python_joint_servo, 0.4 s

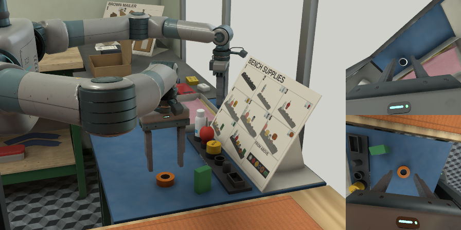R joints 99 46 -101 122 -88 83 -27, 509 -211 61, 0 0 -100, -98 -21 0, 75. L joints 89 35 -93 62 91 -87 9, 761 335 37, 0 0 -100, -31 -95 0, 53. Torso joints 607. Base. Camera 459 -1288 656, 6 92 -38, 100 -7 -2
right.servo_j([1.721, 0.804, -1.765, 2.131, -1.533, 1.443, -0.465])
right.gripper.move(0.075)
left.servo_j([1.561, 0.607, -1.621, 1.073, 1.588, -1.514, 0.151])
left.gripper.move(0.053)
torso.move(0.607)
base.move(0.000, 0.000, 0.000)

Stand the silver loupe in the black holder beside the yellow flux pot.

left.servo_j([1.558, 0.606, -1.620, 1.071, 1.586, -1.512, 0.148])
left.gripper.move(0.024)
